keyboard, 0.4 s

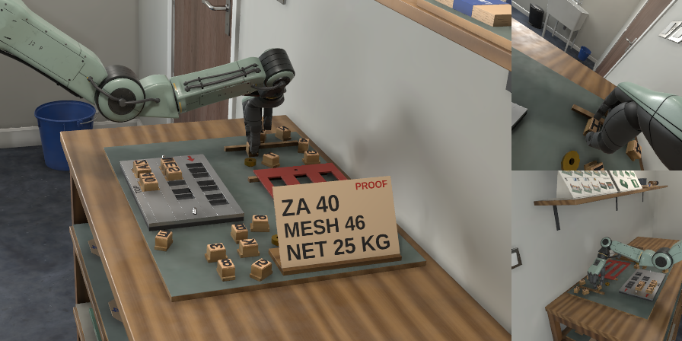R 32 777 1896, 0 100 3, -16 -3 99, 15, tips 20 32 148, 20 80 150, 8 52 89, -13 48 79. Base. Camera 819, 2 41 91, 100 -5 0

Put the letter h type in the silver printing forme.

> r8 x15 thumb 3 29 -10 index 5 -28 -10 middle 0 0 -6 ring -1 0 -4
